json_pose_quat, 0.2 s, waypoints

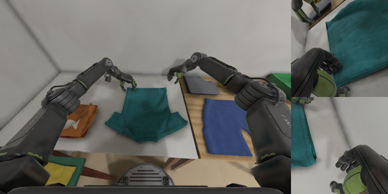R 664 -192 836, 0 0 -100, 70 71 0, 33, tips 15 23 124, 21 71 125, 4 71 125, -13 71 122, -28 73 109. L 616 120 796, 1 -1 -100, -12 99 -1, 45, tips 15 -17 124, 21 -77 125, 4 -77 126, -13 -77 122, -28 -80 109. Base. Camera 102 0 1297, 66 0 -75, 0 -100 0
{"right": {"position": [0.664, -0.192, 0.836], "rotation": [0.000, -0.380, -0.925, -0.001], "gripper": 0.033, "thumb": [0.015, 0.023, 0.124], "index": [0.021, 0.071, 0.125], "middle": [0.004, 0.071, 0.125], "ring": [-0.013, 0.071, 0.122], "little": [-0.028, 0.073, 0.109]}, "left": {"position": [0.616, 0.120, 0.796], "rotation": [0.003, -0.061, 0.998, -0.006], "gripper": 0.045, "thumb": [0.015, -0.017, 0.124], "index": [0.021, -0.077, 0.125], "middle": [0.004, -0.077, 0.126], "ring": [-0.013, -0.077, 0.122], "little": [-0.028, -0.080, 0.109]}, "base": [0.000, 0.000, 0.000]}

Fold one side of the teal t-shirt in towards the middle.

{"right": {"position": [0.663, -0.192, 0.836], "thumb": [0.015, 0.022, 0.124], "little": [-0.027, 0.073, 0.109]}, "left": {"position": [0.615, 0.120, 0.794], "rotation": [0.001, -0.061, 0.998, -0.003], "middle": [0.004, -0.078, 0.125], "ring": [-0.013, -0.076, 0.122], "little": [-0.027, -0.079, 0.109]}}
